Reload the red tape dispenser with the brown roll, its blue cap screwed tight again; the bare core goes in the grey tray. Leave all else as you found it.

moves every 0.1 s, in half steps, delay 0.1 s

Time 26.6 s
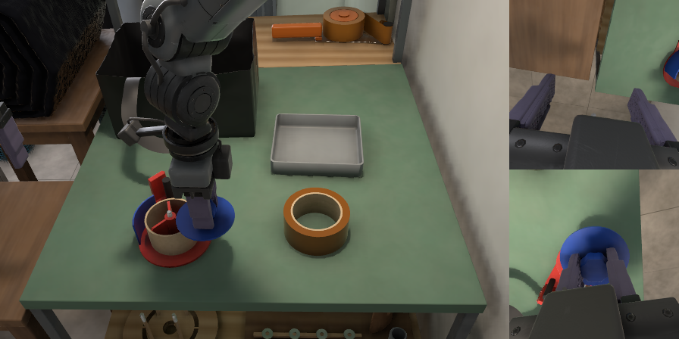C543 R474630367500600500483500401032e517511332 L394609378500600500600500496094e338582313

R548508470500592500500
R534522478500592500500
R521538488500592500500e499518493
R509552495500592500500e490526510
R502560499502590499500e485534517
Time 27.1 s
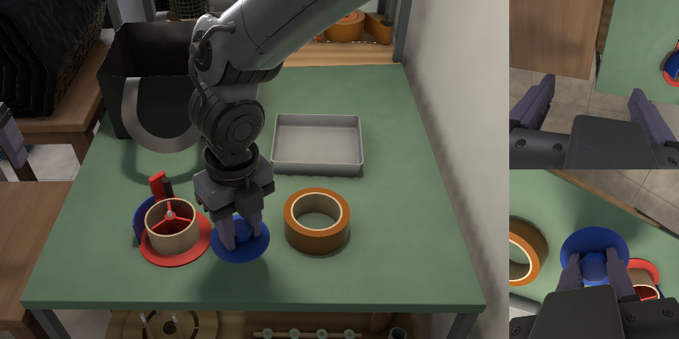C543 R485635360500600500412499452032e523514321 L394609378500600500600500496094e338582313

R500558500502582499500e485536514
R498550501500570500500e487532510
R498540501500542500500e487526510
R500530500500518500524e489518511
R500518500
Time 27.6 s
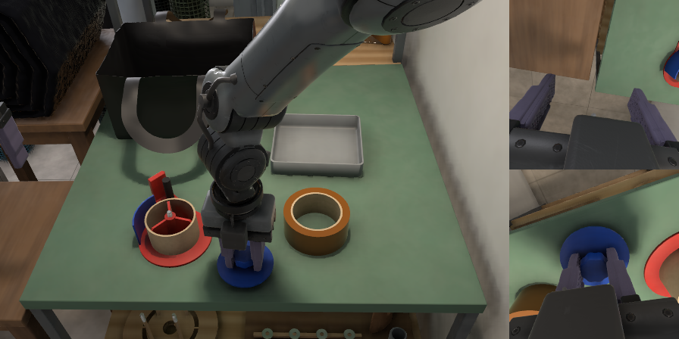C543 R486650360500600500402500519032e519523325 L394609378500600500600500496094e338582313

hold
hold
hold
hold
hold
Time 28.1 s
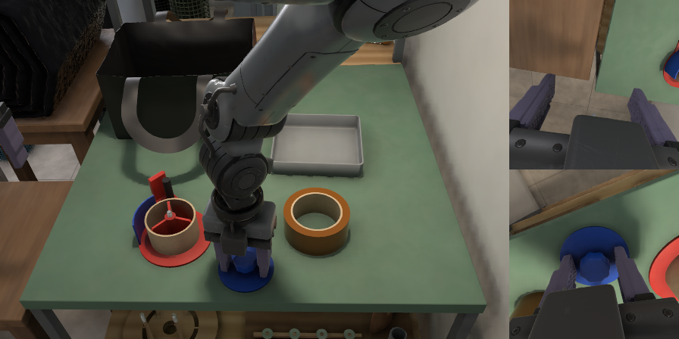C543 R486653360500600500402500521056e518524326 L394609378500600500600500496094e338582313

hold
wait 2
R500476500
R500452500500506500505
R501440502502534503500
R498436501502562506511
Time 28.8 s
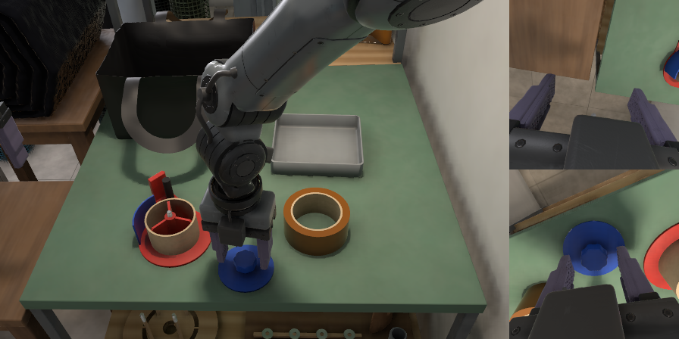C543 R486645360500600500404499527056e520521323 L394609378500600500600500496094e338582313

R494440502502578506500
R486450508503584508511
R471472518502584509500
R455490527499584511506e492506519
R443498532499584511500e486512531
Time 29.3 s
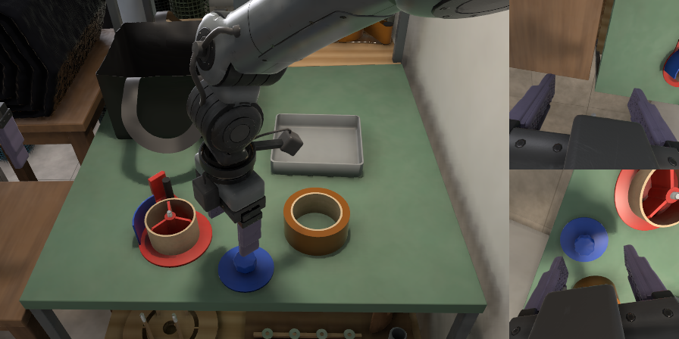C543 R481633362494600505449493586078e524516315 L395609378500600500600500496094e338582313

R445502533499586511506e483518531
R445504530497586512500e484520528
R443502532497584512506
R443502534495584514500
R446502532497582515503
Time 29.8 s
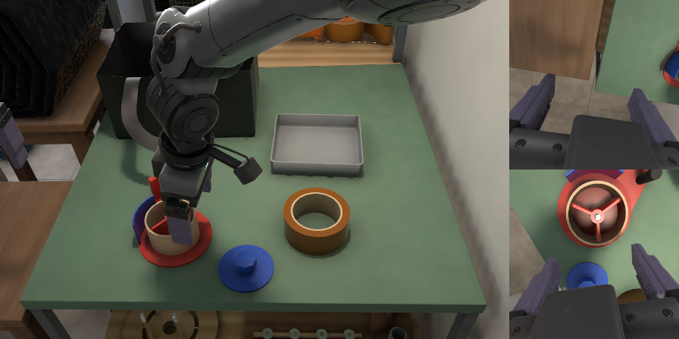C543 R465633372489599510530493595090e520521323 L394609378500600500600500496094e338582313

R455502527497570512500
R465500520497554510500
R481500512499530506500
R495500504
hold
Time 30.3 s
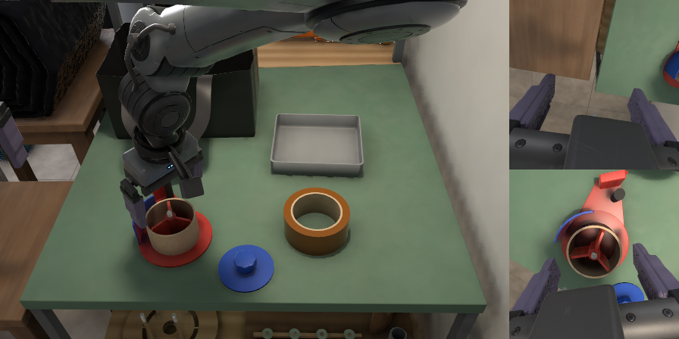C543 R456633378486598514572500570093e516527328 L394609378500600500600500496094e338582313

hold
R497518500
R497536500
R497540500e487514510
R500536500e489512509
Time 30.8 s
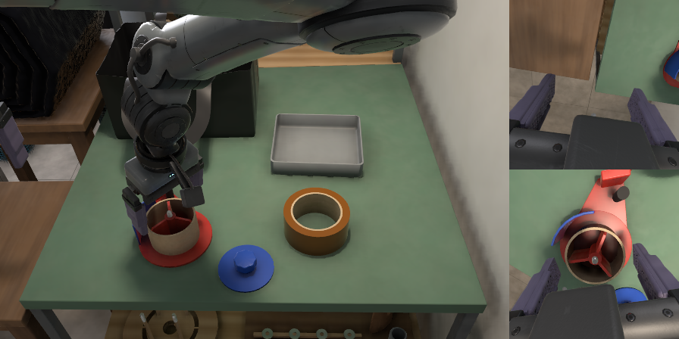C543 R455638377486598514572500570093e515529328 L394609378500600500600500496094e338582313

R500534500e489516506
R502532499e491516505
R500518500
hold
hold
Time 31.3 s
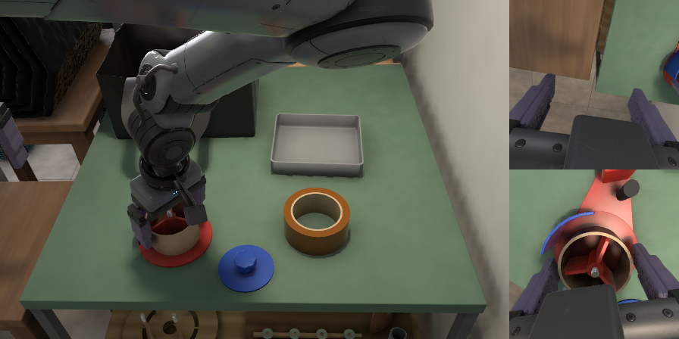C543 R455646377486598514572500570093e512532330 L394609378500600500600500496094e338582313

R502500499500500500497
hold
R500500500
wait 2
R500500500500500500497
hold
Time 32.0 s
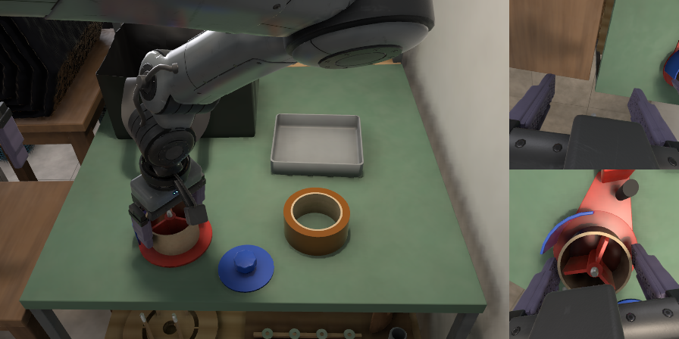C543 R455646377486598514572500570090e512532330 L394609378500600500600500496094e338582313

R500500500500500500497
hold
R500500500500500500497
hold
R500500500500500500497
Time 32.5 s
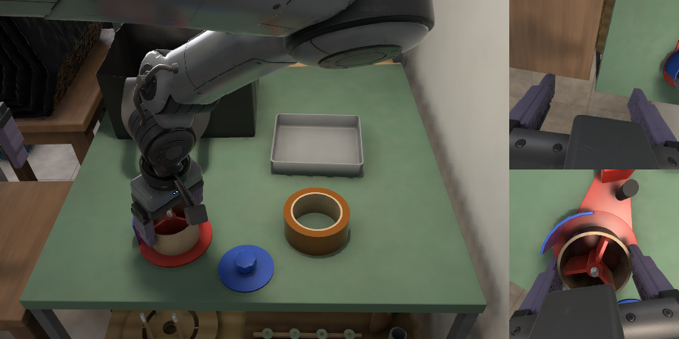C543 R455646377486598514572500570082e512532330 L394609378500600500600500496094e338582313

hold
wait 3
R500478500
R500456500
R501442502
R504436502500502500500
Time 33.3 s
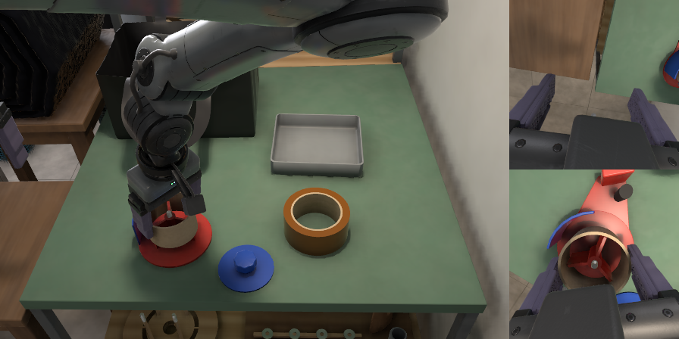C543 R455639377486598515572500570081e514530329 L394609378500600500600500496094e338582313

R521440514497512500500
R544452527497524500500
R570472544497538500500
R590492554497550500500e508484494
R600502559498554497500e503490500
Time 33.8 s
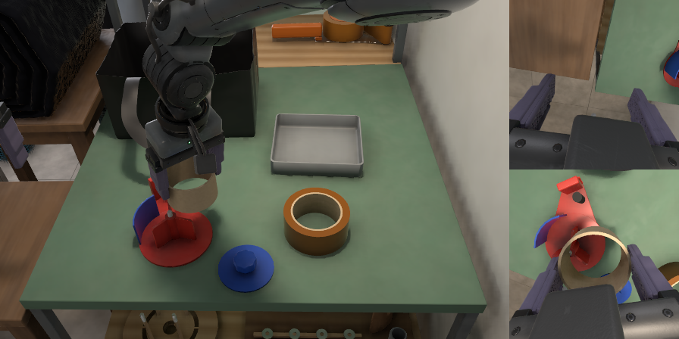C543 R468627385490598515586501551081e518523326 L394609378500600500600500496094e338582313

R599502562498554497500e496496511
R595506566499554498500
R593508570500554500500
R588512573502554499500
R585516576503554498500
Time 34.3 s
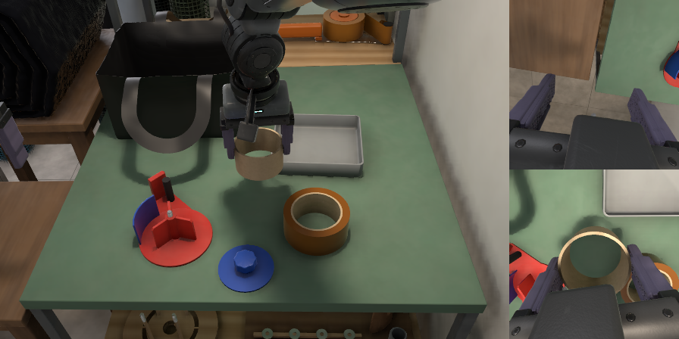C543 R495629403499599517600501501081e516523329 L394609378500600500600500496094e338582313

R580518577503552498500
R578518574504550499500
R561514559504542499500
R542510541502528499500
R522506521500514497500
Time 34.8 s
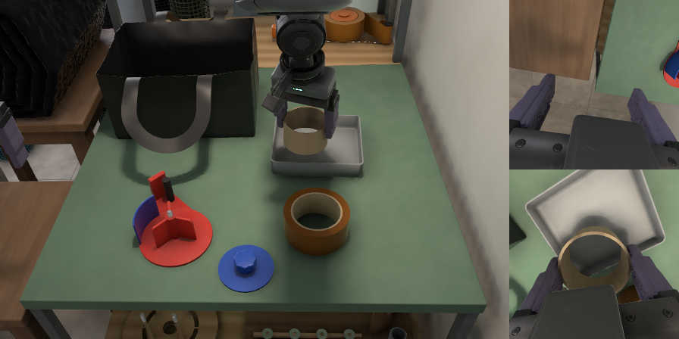C543 R515633421508598518590501457081e504529343 L394609378500600500600500496094e338582313

R506502508
hold
hold
R500514500
R500530500
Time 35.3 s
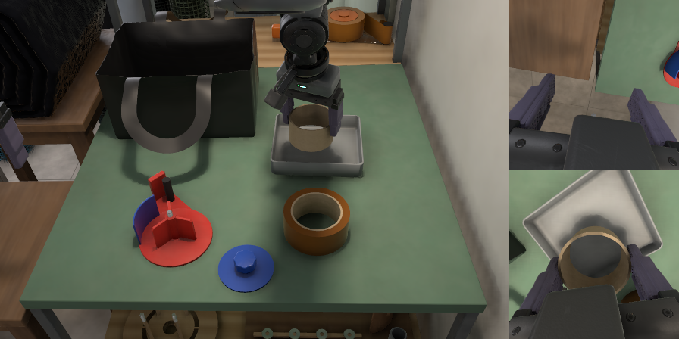C543 R517634423509598517588500453081e499530347 L394609378500600500600500496094e338582313

R499538498
R499540498
R500538500
R498532501500500500513
R500518503
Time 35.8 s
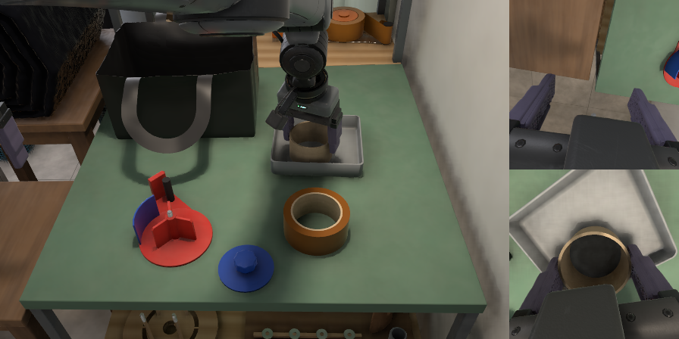C543 R517644423509598517588500453081e491537350 L394609378500600500600500496094e338582313

hold
hold
R502500499
hold
hold
hold
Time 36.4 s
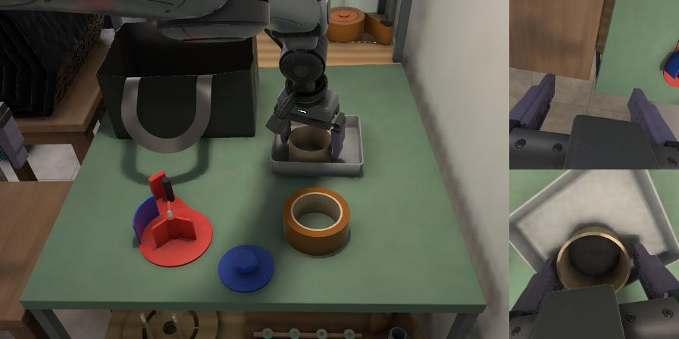C543 R517646423509598517588500453094e486539352 L394609378500600500600500496094e338582313

R500478500
R499458496500500500495
R500448480498494501500e578456460
R488454456494486502484
R478476426491476502500
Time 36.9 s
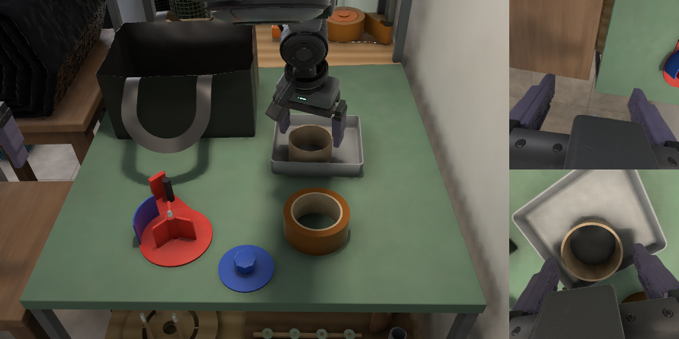C543 R516637420509598517590499456092e498533346 L395609378500600500600500496094e338582313

R470496404488468504481
R469504392487464505500
R470506394485464504489
R471506398487466503500e536480452
R471506401488468504495e531480455
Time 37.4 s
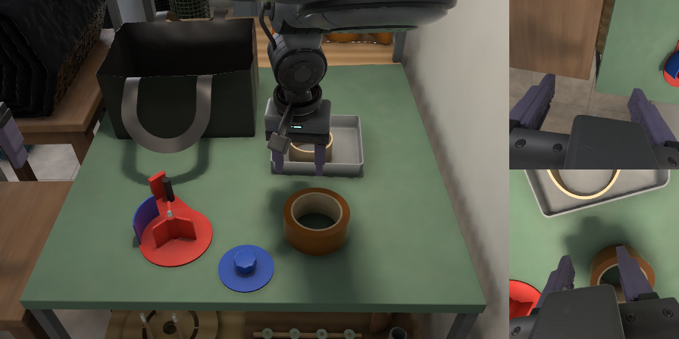C543 R508636393503600507599498486055e515526329 L394609378500600500600500496094e338582313

R478504420488474504500
R484504444491482502500
R491502472496490501500
hold
hold
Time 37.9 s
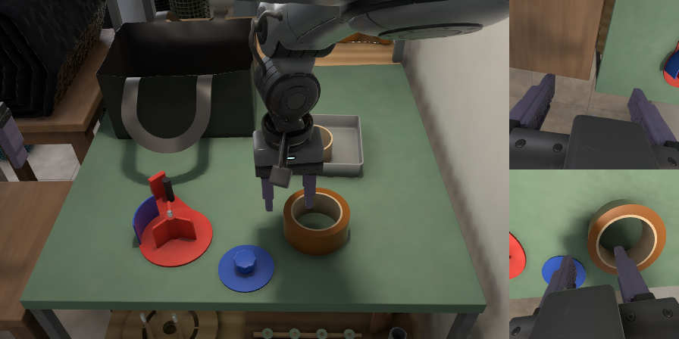C543 R503636377500600500600500504050e521523320 L394609378500600500600500496094e338582313

hold
hold
hold
R500514503500500500493
R500528503500500500489
R500536500
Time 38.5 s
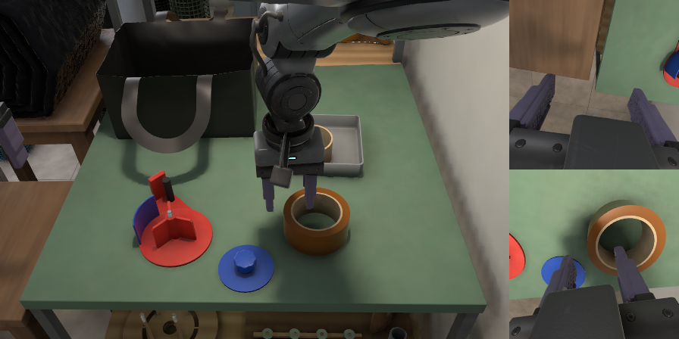C543 R504637378500600500600500504050e520523321 L394609378500600500600500496094e338582313

R500536500500500500486
R500534500
R499530498
R499518498
hold
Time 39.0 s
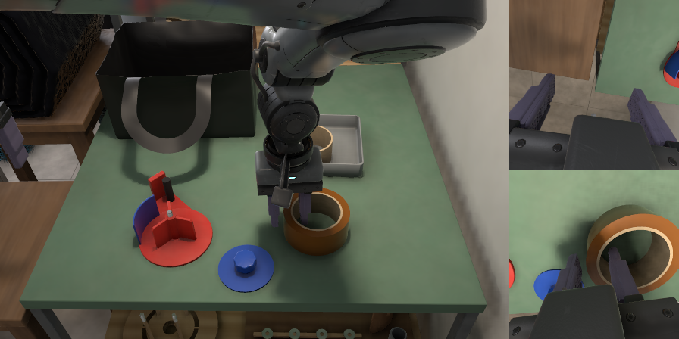C543 R504647377500600500600500504036e517528324 L394609378500600500600500496094e338582313

hold
R500498500500500500464
hold
R500500500
hold
hold
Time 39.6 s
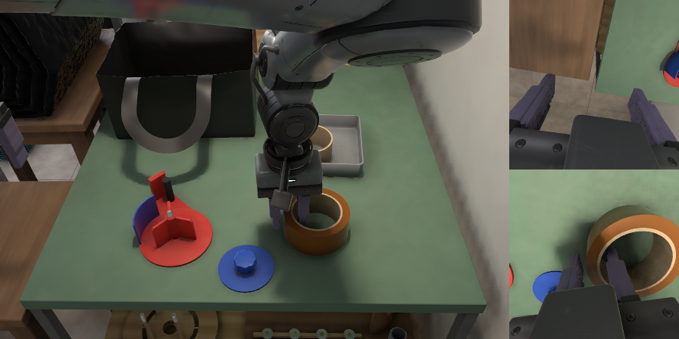C543 R504648378500600500600500504032e517529324 L394609378500600500600500496094e338582313

hold
hold
hold
R500480500
R500456500
R494430499500492500500
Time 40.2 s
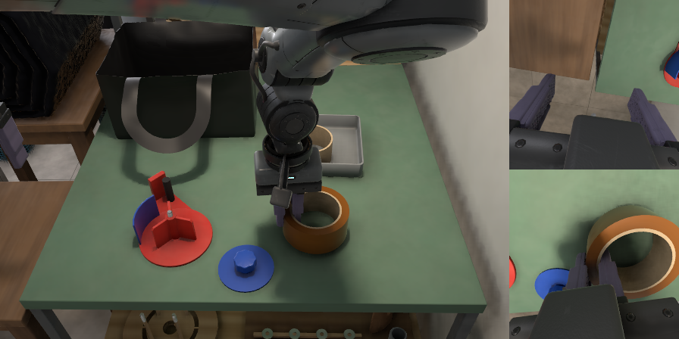C543 R503645377500600500600500504016e518528323 L394609378500600500600500496094e338582313

R482416496500480500500
R454434490500454500500e514464492
R425462482500428500500
R411484478500416500500
R410496476500414500500
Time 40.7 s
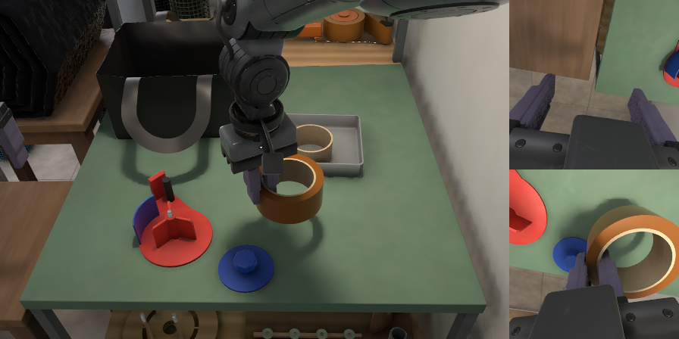C543 R491629375500600501589500546016e522519320 L394609378500600500600500496094e338582313

R409502478500414500500
R407504479500412500500
R410502479500412500500e475508543
R416502480499418498500
R432500485500434500500
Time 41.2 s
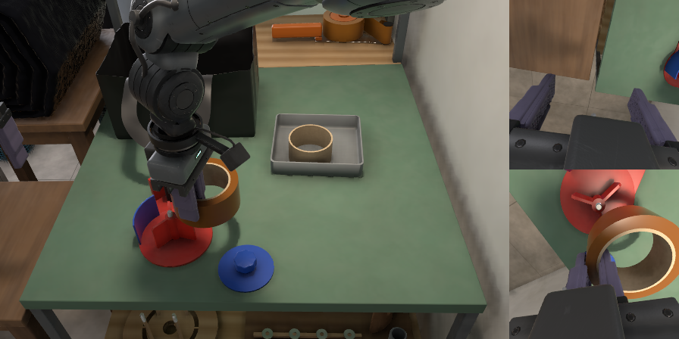C543 R465629368500600500524500597016e517522328 L394609378500600500600500496094e338582313

R450500485500452500500
R475500494500474500500
R492500499
hold
hold
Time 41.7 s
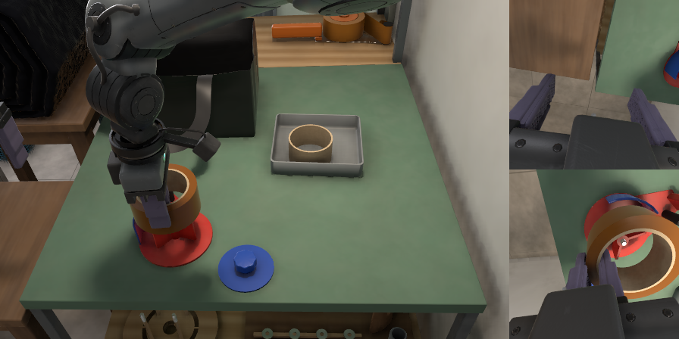C543 R456630366500600500494500600016e513524334 L394609378500600500600500496094e338582313

R503512500
R503526500
R501530502
R501528502
R500532500
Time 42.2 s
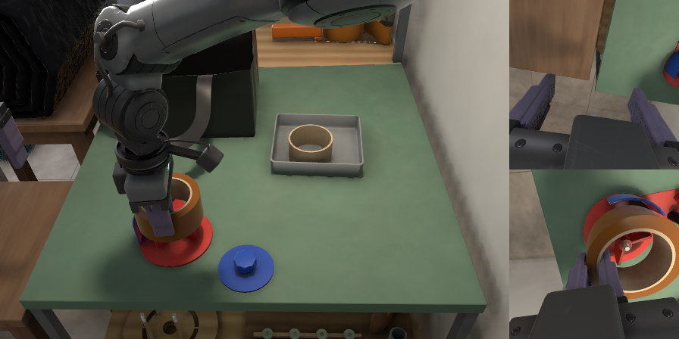C543 R457635366500600499494501600016e512527334 L394609378500600500600500496094e338582313

R502540499
R500544500
R500544500502500499510
R500526500
R500506500
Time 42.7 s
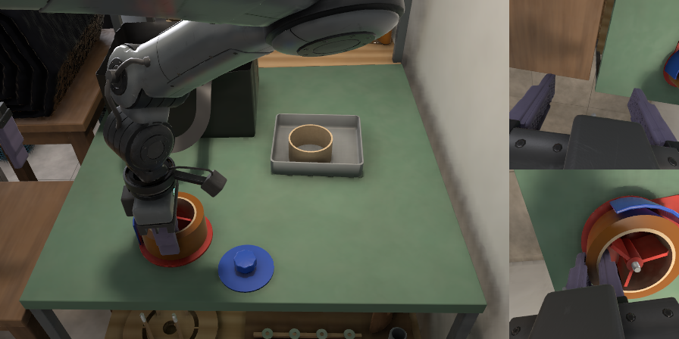C543 R457646366500600500494501600016e508532335 L394609378500600500600500496094e338582313

hold
hold
hold
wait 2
R500476500
R503450500500496500505e516470498
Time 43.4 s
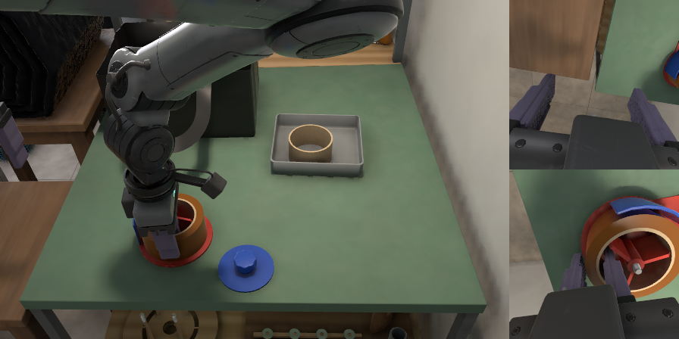C543 R457646366500600500494500600026e508533335 L394609378500600500600500496094e338582313

R516438498500478500500e524458491
R528442493498456501515
R547466489498430501500
R560490486500408500509
R566500487500400500500
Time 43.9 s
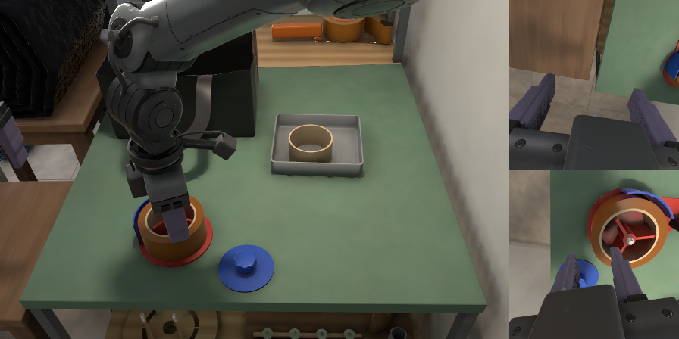C543 R463633365500600500462500592041e515523331 L394609378500600500600500496094e338582313

R566500487500398500510
R566500487500398500500e524472466
R561504487500398500510e519474472
R548518490500398500500
R532532492500402500505
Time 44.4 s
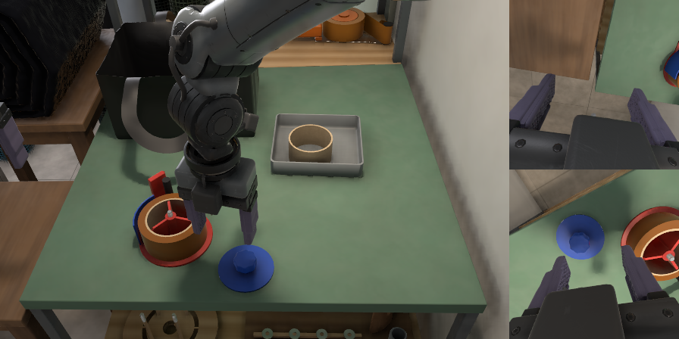C543 R481633361500600500402500520070e522516321 L394609378500600500600500496094e338582313

R518538496500418500500
R504534499500438500500
R500520500500466500500
hold
hold
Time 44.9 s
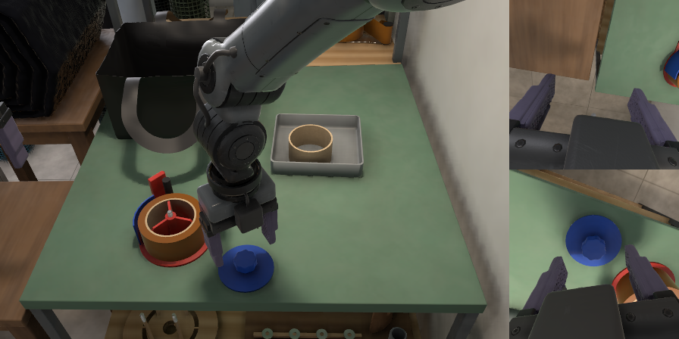C543 R486641360500600499411500454075e521518322 L394609378500600500600500496094e338582313

R500500500
R500504500501500502491
R500516500
R503528500500500500481
R501532502
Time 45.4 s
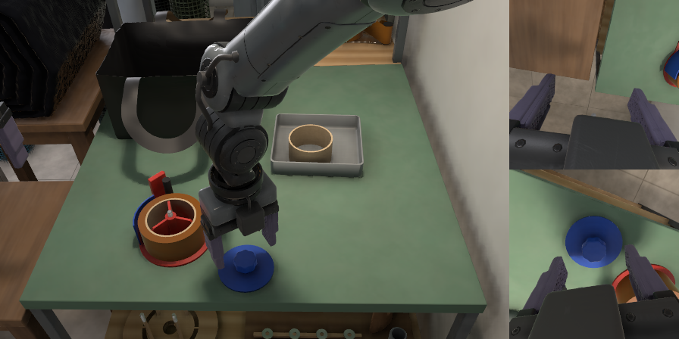C543 R486643360499600500411499454075e521519322 L394609378500600500600500496094e338582313

R500532500500500500471
R500530500
R500528500
R498516501
hold
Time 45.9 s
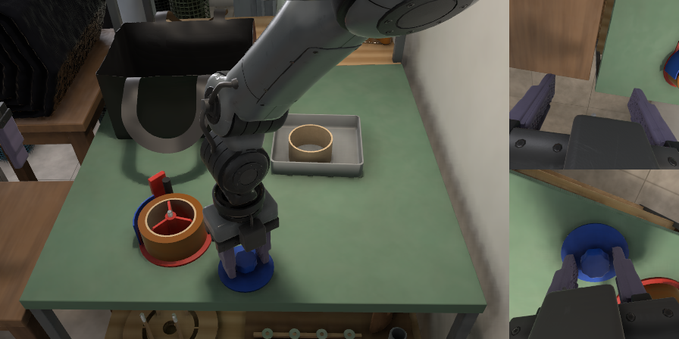C543 R486652360500600500411499454046e518524325 L394609378500600500600500496094e338582313

hold
R501500502502500499460
R501500502502500499460
R500500500500500500460
R500500500500500500460
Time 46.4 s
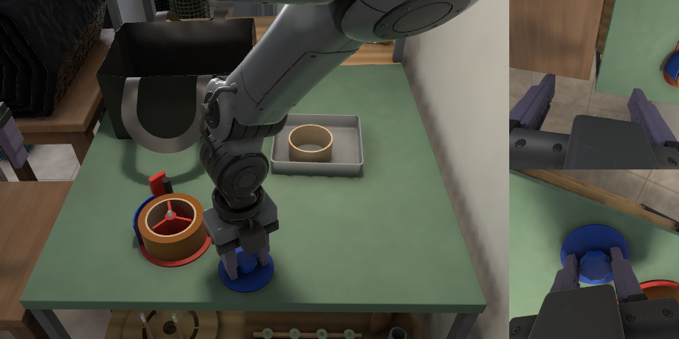C543 R486652360500600500411500454034e518524326 L394609378500600500600500496094e338582313

R500500500500500500490
R499500498500500500490
R500500500500500500490
hold
hold
R500500500
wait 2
R500478500500478500500e506480501
R500454500500452500500
R503430500500430500500
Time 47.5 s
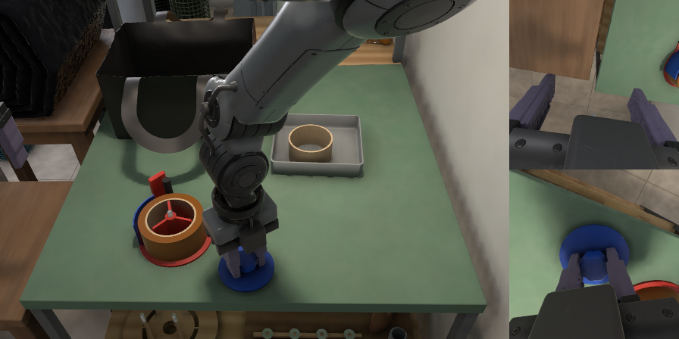C543 R486651360500600500415500448032e518522326 L394609378500600500600500496094e338582313

R499420498497414500500
R483428508497408500500
R465448520500406500500
R442474533500404500500e475488553
R425494541500404500500e458494579
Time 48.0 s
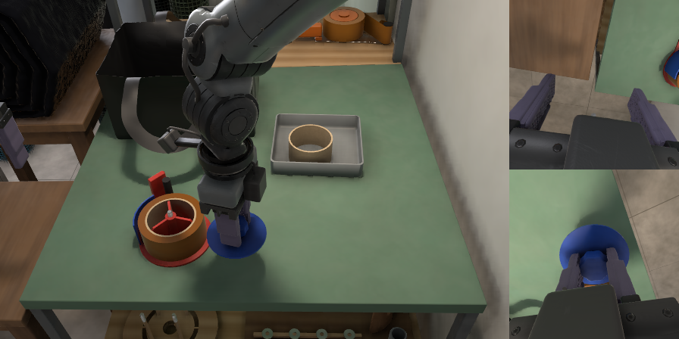C543 R482632362500600500479500402032e522512323 L395609378500600500600500496094e338582313

R419502546500404500500
R423504545500408500500
R438504534500426500500
R449504525500444500500e449480561
R460506521500456500500e428448577
